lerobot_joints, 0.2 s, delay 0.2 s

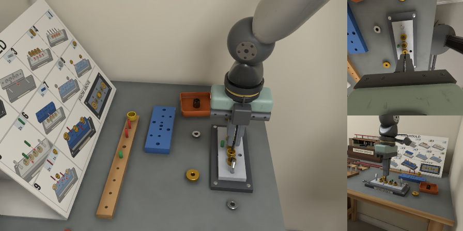R joints 26 30 6 116 -5 34 74, 464 -161 70, 0 0 -100, -100 0 0, 4. Torso joints 557. Base. Camera 546 321 532, 7 -76 -64, -100 -9 0
{"j1.pos": 26.1, "j2.pos": 29.6, "j3.pos": 6.2, "j4.pos": 116.3, "j5.pos": -5.3, "j6.pos": 34.3, "j7.pos": 73.9, "grip.pos": 3, "t1.pos": 557.0, "forward.pos": 0.0, "left.pos": 0.0, "turn_left.pos": 0.0}

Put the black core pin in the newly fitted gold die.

{"j1.pos": 26.0, "j2.pos": 29.9, "j3.pos": 6.1, "j4.pos": 116.3, "j5.pos": -5.3, "j6.pos": 34.1, "j7.pos": 74.0, "grip.pos": 0, "t1.pos": 557.0, "forward.pos": 0.0, "left.pos": -0.1, "turn_left.pos": 0.0}
